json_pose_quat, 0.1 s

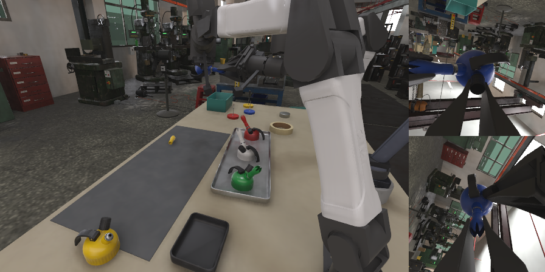R 458 -87 264, 98 -19 2, 9 58 81, 17. L 517 -65 282, 45 -86 -26, 89 46 2, 18. Camera 178 583 363, 41 -81 -43, -89 -46 1
{"right": {"position": [0.458, -0.087, 0.264], "rotation": [0.667, 0.375, 0.589, 0.260], "gripper": 0.017}, "left": {"position": [0.517, -0.065, 0.282], "rotation": [0.524, 0.420, 0.673, -0.310], "gripper": 0.018}}

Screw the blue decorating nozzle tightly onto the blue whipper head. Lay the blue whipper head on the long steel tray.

{"right": {"position": [0.457, -0.088, 0.265], "rotation": [0.595, 0.493, 0.493, 0.399], "gripper": 0.014}, "left": {"position": [0.516, -0.065, 0.282], "rotation": [0.522, 0.421, 0.672, -0.313], "gripper": 0.008}}
